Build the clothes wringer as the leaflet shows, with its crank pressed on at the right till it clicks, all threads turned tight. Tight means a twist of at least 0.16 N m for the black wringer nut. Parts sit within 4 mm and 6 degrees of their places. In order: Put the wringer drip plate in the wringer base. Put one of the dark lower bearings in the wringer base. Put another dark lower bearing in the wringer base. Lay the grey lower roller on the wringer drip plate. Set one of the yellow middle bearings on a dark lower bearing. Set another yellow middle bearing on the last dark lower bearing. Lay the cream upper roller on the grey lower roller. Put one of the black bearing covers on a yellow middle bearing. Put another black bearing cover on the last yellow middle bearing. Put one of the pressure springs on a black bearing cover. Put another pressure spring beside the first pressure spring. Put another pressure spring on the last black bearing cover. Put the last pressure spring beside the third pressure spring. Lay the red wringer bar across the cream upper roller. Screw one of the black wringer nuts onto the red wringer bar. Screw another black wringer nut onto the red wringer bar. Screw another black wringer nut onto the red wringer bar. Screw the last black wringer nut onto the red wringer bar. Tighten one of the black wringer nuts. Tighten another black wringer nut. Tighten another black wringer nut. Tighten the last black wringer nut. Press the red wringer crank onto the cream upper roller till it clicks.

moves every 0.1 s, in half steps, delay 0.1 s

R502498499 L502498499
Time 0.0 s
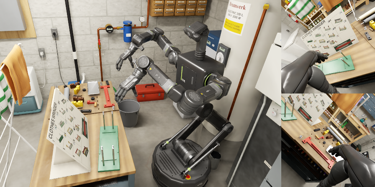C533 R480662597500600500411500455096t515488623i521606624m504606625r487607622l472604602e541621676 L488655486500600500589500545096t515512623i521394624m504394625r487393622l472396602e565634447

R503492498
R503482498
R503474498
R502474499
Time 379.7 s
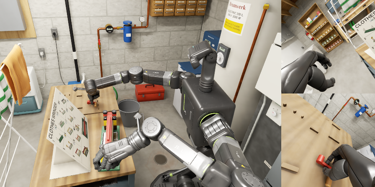C533 R421712553500600500488500599002t515535624i516560625m506543574r490540566l479539560e501651546 L477650368468594490590534528034t515478624i524429625m506429625r490460566l479461559e576623328

Rt500505500
Ri500495500
Rt500504498i500496498
Rt501511496i502489496m500500498r500500497l500500498
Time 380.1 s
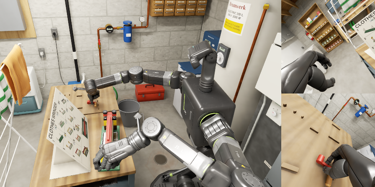C533 R421712553500600500488500599000t515537625i516557626m506543574r490540566l479539560e501650546 L477650368468594490590534528034t515478624i524429625m506429625r490460566l479461559e576623328

Rt502517493i503483492m500500497
R503490501500498500500t502518493i503483493m500500497r500500497l501500497
R503472501500492500500i503483493m500500497r500500497l501501497
R504462500500484500500m500500497r500500497
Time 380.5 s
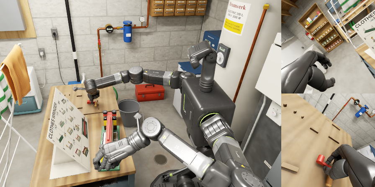C533 R421711553500600500487500599000t515538624i516556625m506544571r490540563l479539557e501650546 L477650368468594490590534528034t515478624i524429625m506429625r490460566l479461559e576623328

R509464499500474500500m500500497r500500497l500500498
R516478500500464500500m500500497r500500497l500500498e528478558
R521486499500454500500e536480567
R524496497500450500500m500500497r500501497l500501498e541488567
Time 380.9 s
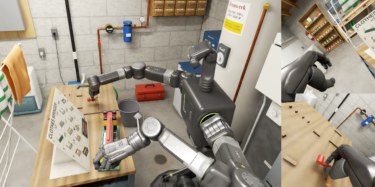C533 R423705552500600500467500594000t515538624i516556625m506544568r490540559l479540554e504646555 L477650368468594490590534528034t515478624i524429625m506429625r490460566l479461559e576623328

R526498496498448501500e541492564
R526498496498448501500m500500497l500501498
R526496496500448500500
R526498496500448500500m500501498r499501499l500501498
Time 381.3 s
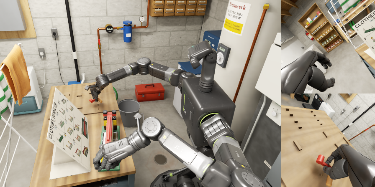C533 R428705552500600500435500576000t515538624i516556625m507544565r490541557l478541552e513644568 L477650368468594490590534528034t515478624i524429625m506429625r490460566l479461559e576623328

R524498497500448500500
R524498497500448500500
R526496496497448499500r500502499
R526498496497448499500
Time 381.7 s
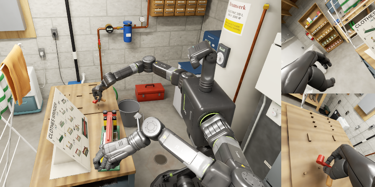C533 R433705551500600501411499546000t515538624i516556625m507545563r490542556l478542551e522644578 L477650368468594490590534528034t515478624i524429625m506429625r490460566l479461559e576623328

R526498496500448500500e537496529
R526498496500448500500e534494526
R526496496500448500500
R526498496500448500500
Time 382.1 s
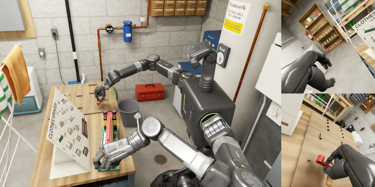C533 R438705550500600500401500511000t515538624i516556625m507545563r490543556l478542550e530644584 L477650368468594490590534528034t515478624i524429625m506429625r490460566l479461559e575623328

R526498496498446501500
R526498496500446500500
R524498497500448500500
R523498495500448500500
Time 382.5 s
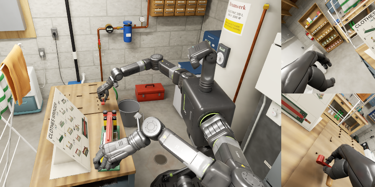C533 R443705549500600500405500469000t515538624i516556625m507545563r490543556l478542550e537645589 L477650368468594490590534528034t515478624i524429625m506429625r490460566l479461559e575623328

R524498497500446500500
R524500497500448500500
R523504495500452500500
R517510497500462500500
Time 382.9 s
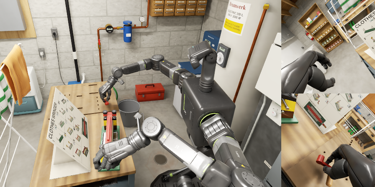C533 R447705548500600500420500441000t515538624i516556625m507545563r490543556l478542550e538646589 L477650368468594490590534528034t515478624i524429625m506429625r490460566l479461559e575623328

R510516497500474500500
R506522499500482500500
R502526499500486500500e489504493
R502518499
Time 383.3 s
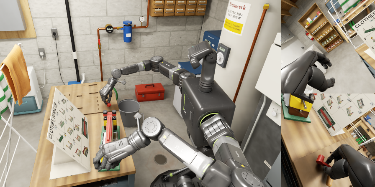C533 R449710548500600500432500427000t515538624i516556625m507545563r490543556l478542550e537648589 L477650368468594490590534528034t515478624i524429625m506429625r490460566l479461559e575623328

R502508499
hold
hold
hold
hold
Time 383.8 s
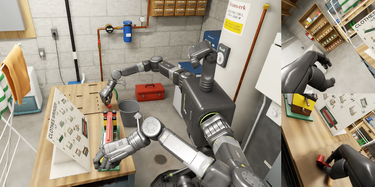C533 R449712548500600500433500426000t515538624i516556625m507545563r490543556l478542550e536648588 L477650368468594490590534528034t515478624i524429625m506429625r490460566l479461559e575623328

hold
R502496499500498500500
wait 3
Rt501509497i501491497
R500496500t501500500i500499500
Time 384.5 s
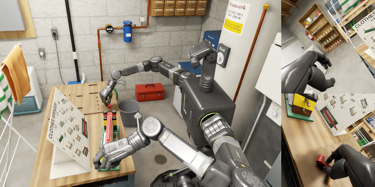C533 R449712548500600500434500425000t515538624i516556625m507545563r490543556l478542550e536648588 L477650368468594490590534528034t515478624i524429625m506429625r490460566l479461559e575623328

Rt500499500i500501500
Rt500498500i500501500
R502496499t500498500i500502500
R502494499500502500500t500498500i500503500
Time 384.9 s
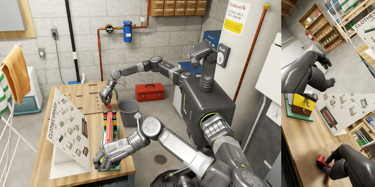C533 R449712548500600500434500425000t515536624i516558626m507545563r490543556l478542550e536648588 L477650368468594490590534528034t515478624i524429625m506429625r490460566l479461559e575623328

R502478499500506500500t500493500i499508500m500498503r500498504l500498503
R503462498499512498500i499507500m500498504l500499503
R504460495496528498500t500494500m500499508r500498507l501498506
R505472492495544496500r500500504l501499503
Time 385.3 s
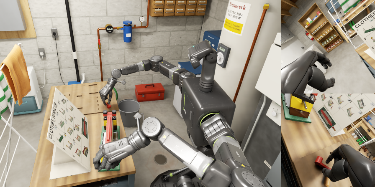C533 R449707548501600499429500430009t515530624i515565626m507543566r490541559l478541553e538646589 L477650368468594490590534528034t515478624i524429625m506429625r490460566l479461559e575623328

R505482492495552496500r500500504
R505486492493556497500t500498500i500502500m500500502r500500502l500500502
R506490491491558496500t500495500i500505500m500500502r500500502
R506490491491558496500m500500502r500500502
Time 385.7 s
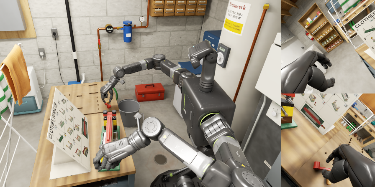C533 R450704546502600495410500456012t515528624i515566626m507543572r490541563l478540556e541645591 L477650368468594490590534528034t515478624i524429625m506429625r490460566l479461559e575623328

R506490491492558498500m500500502l500500502
R505490492493558500500r500499501e504490502
R506490494493558500500r500499501
R506488491491558501500
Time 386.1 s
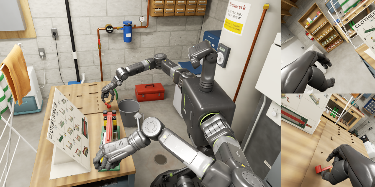C533 R451702544500599489400499495019t515523624i515571626m507543574r490541565l478540559e542644592 L477650368468594490590534528034t515478624i524429625m506429625r490460566l479461559e575623328

R508490490491560501500
R508492490491558501500
R506492491492556502500
R506492494493552504500
